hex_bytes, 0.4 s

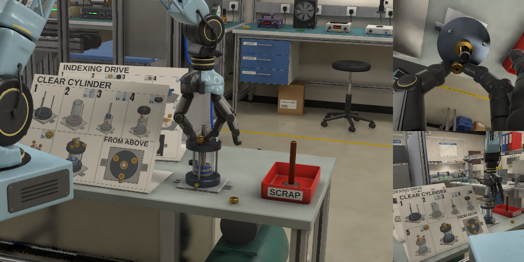R 22 449 1669, 0 100 0, 100 0 -2, 17, tips 0 -23 175, 30 94 176, 0 16 177, -30 95 176. Camera 602, 1 26 97, 100 -2 0

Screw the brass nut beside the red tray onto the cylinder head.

80280581B80080080EFD0800800800800800800800800800800800800
